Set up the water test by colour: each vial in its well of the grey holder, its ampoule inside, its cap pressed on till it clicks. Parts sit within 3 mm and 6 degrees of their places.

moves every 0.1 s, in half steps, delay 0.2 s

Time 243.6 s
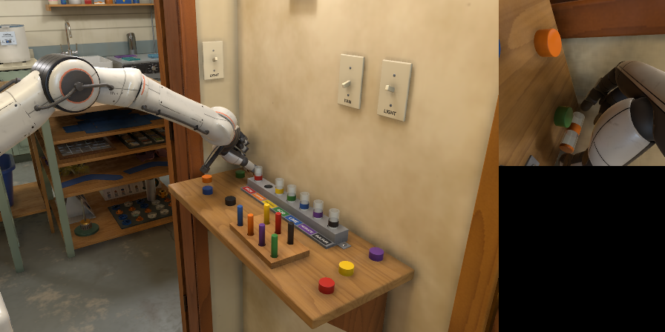C521 R498623563562569538446501584052t521516677i521617678m509562606r486557594l469555584e414533444

R506504502
hold
hold
hold
Rt500504500i500497500
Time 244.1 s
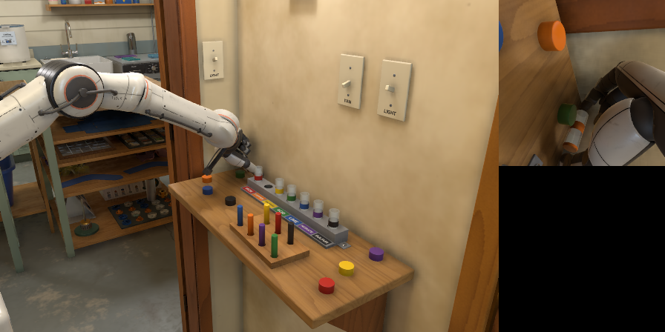C521 R499625564561569538446501584052t521516677i521617678m509562606r486557594l469555584e415536444

Rt500506500i500495500
Ri500495500
Rt500505500i500495500
Rt500504500i500495500
Rt500504500i500495500
Rt500504500i500495500
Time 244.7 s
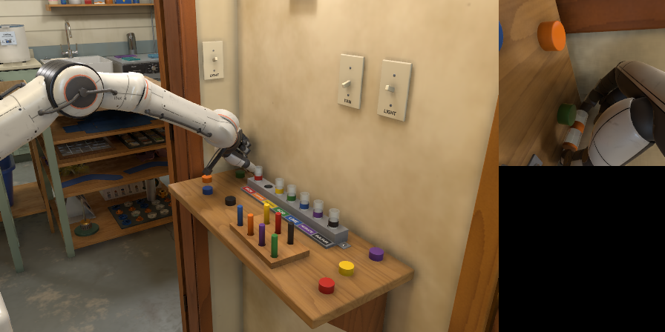C521 R499625564562569538446501584043t522522677i521611678m509562606r486557594l469555584e415536444

Rt500504500i500495500
Rt500501500i500499500
Rt500504499i500497499m500500498r500500498l501501499
Rt500507499i501493499m500499495r500500496l501501496
Rr500500496
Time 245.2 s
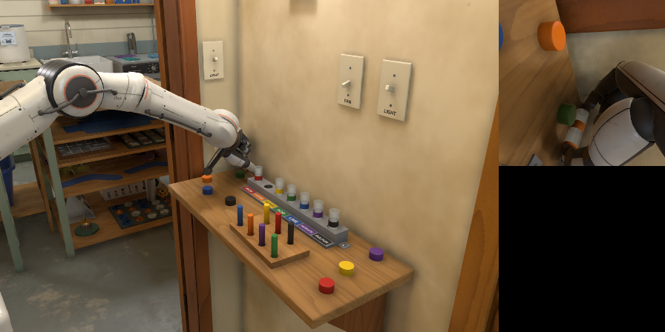C521 R499625564562569538446501584037t522525677i522606678m509562606r486557594l469555584e415536444

Rt500507499i501493499m500500495r500500496l501501496
Rt500508499i500493499m500500495r500500496l501501496
Rr500501496
Rm500500496r500501496l500501497
Rm500500496r500501496l500501497
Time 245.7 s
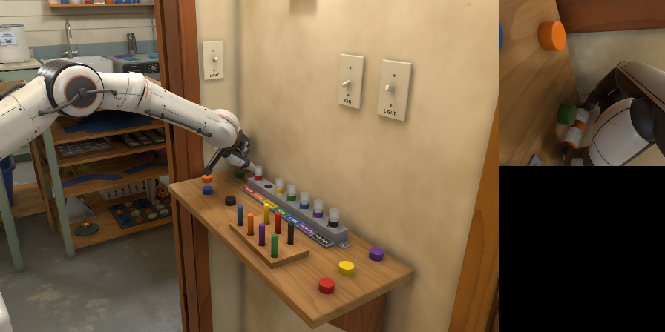C521 R499625564562569538446501584035t522526676i522604678m509561598r486557587l470557578e415536444

R499496497
R496490494m500501496r500501496l500501497
R492480492
R487466490
R481458488m500502498r499502498l500501499
